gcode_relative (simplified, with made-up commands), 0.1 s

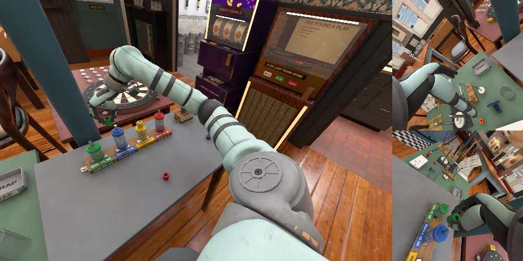R 557 -211 189, -1 0 -100, 47 88 0, 13, tips 13 26 104, 19 51 105, 4 52 105. L 516 205 284, 0 0 -100, -100 0 0, 81, tips 13 10 103, 18 -89 104, 3 -90 105. Base. Head -52 37. Camera 119 -69 515, 40 -63 -67, -78 -61 11

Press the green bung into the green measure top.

T1 G91 G1 X5.7 Y17.7 Z-5.0 A-0.2 B-0.1 C1.6 S0.5
